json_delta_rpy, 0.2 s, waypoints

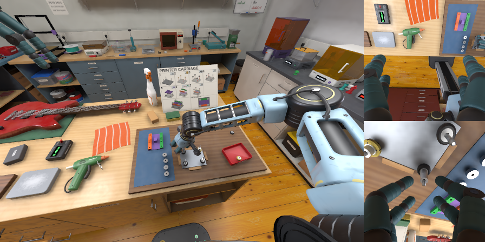R 464 -69 939, 26 12 -96, -44 90 -1, 32, tips 19 -24 131, 19 24 131, -19 23 131, -19 -23 131. L 476 304 1351, 0 0 -100, 0 -100 0, 112, tips 19 66 131, 19 -66 131, -19 -66 131, -19 66 131. Base. Head -10 45. Camera 134 -13 1448, 69 -12 -71, -17 -98 0

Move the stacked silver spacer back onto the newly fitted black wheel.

{"right": {"position": {"x": -0.4, "y": -0.1, "z": -3.0}, "rotation": {"roll": 0.1, "pitch": -0.2, "yaw": 0.0}, "thumb": {"thumb_x": 0.0, "thumb_y": -0.2, "thumb_z": 0.0}, "index": {"index_x": 0.0, "index_y": 0.5, "index_z": 0.1}, "middle": {"middle_x": 0.0, "middle_y": -0.5, "middle_z": 0.3}, "ring": {"ring_x": 0.0, "ring_y": -0.4, "ring_z": 0.1}}, "left": {"position": {"x": 0.1, "y": -0.1, "z": -0.1}}}
